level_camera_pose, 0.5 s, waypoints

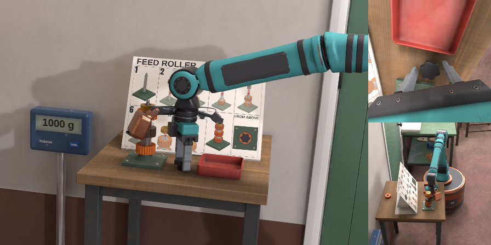R 27 507 1567, 0 100 0, 28 0 -96, 62. Base. Camera 528, 2 24 97, 100 -6 0
R507627642500600500528500404062 B500500500

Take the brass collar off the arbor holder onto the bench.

R506615642491600498523500403062
